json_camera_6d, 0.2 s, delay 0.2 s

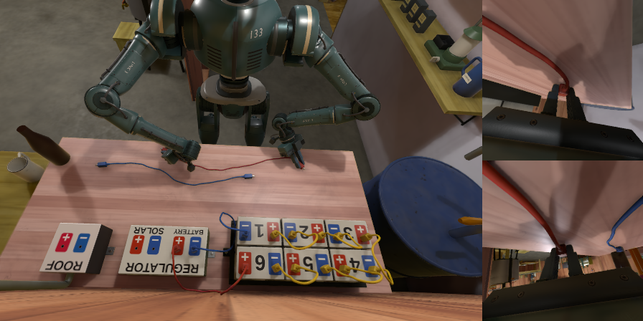R -325 -43 943, -68 -3 73, -51 74 -45, 17. L 257 15 951, 46 83 31, 74 -56 38, 17. Base. Camera 836, 6 -49 -87
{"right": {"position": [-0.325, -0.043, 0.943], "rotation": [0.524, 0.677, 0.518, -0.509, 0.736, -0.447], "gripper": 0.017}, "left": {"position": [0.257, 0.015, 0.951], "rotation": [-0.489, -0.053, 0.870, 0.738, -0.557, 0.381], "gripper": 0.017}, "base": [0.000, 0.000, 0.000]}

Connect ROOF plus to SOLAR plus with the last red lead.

{"right": {"position": [-0.319, -0.041, 0.913], "rotation": [0.599, 0.718, 0.355, -0.548, 0.691, -0.472], "gripper": 0.000}, "left": {"position": [0.243, 0.014, 0.920], "rotation": [-0.687, -0.023, 0.727, 0.603, -0.577, 0.551], "gripper": 0.000}, "base": [0.000, 0.000, 0.000]}
